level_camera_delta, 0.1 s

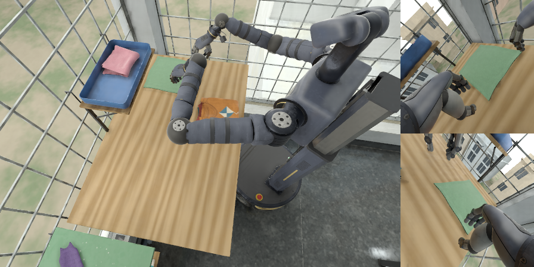R -3 848 931, 0 100 -1, -97 0 -22, 39, tips 15 20 124, 21 74 126, 4 74 126, -13 74 121, -27 76 109. L -100 796 711, -1 100 1, 81 2 -59, 39, tips 15 -20 124, 21 -74 125, 4 -74 125, -13 -75 121, -28 -76 109. Base. Camera 934, -2 89 46, 100 2 0

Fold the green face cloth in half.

R485505501501502500500t500500500i500500500m500500500l500499500 L503524504499502499501t500500501i500501500m500500500r500500500l500500500
